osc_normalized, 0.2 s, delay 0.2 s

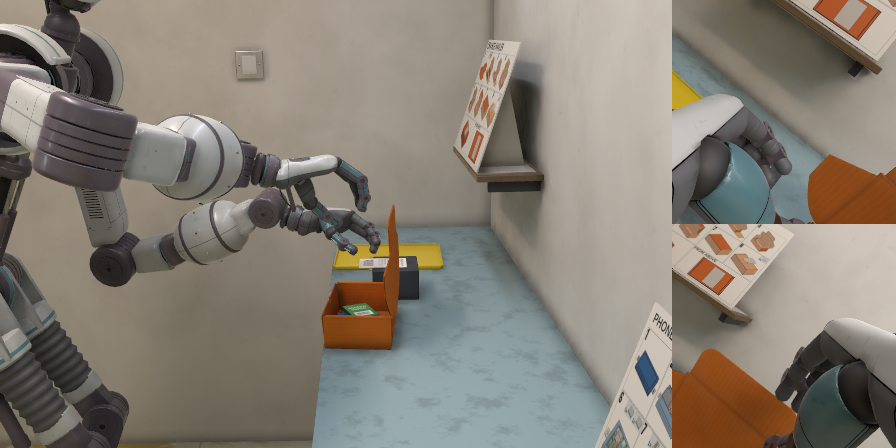R 670 -150 1040, 56 10 -82, 81 15 57, 36, tips 21 30 153, 29 88 155, 6 85 155. L 716 90 900, 56 -71 -43, -78 -62 0, 48, tips 22 -22 153, 30 -91 155, 6 -90 154. Base. Camera 605 -1655 1388, 3 97 -24, 100 -4 -3

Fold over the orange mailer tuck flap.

[0.174, 0.011, 0.049, 0.000, 0.000, 0.000, 0.47, 0.000, 0.013, 0.000, 0.000, -0.008, 0.000, 0.000, -0.004, 0.000, 0.001, -0.001, 0.003, 0.000, 0.000, 0.000, 0.42, 0.000, -0.015, 0.000, 0.000, 0.025, 0.000, 0.000, 0.016, 0.000, 0.000, 0.000, 0.000]
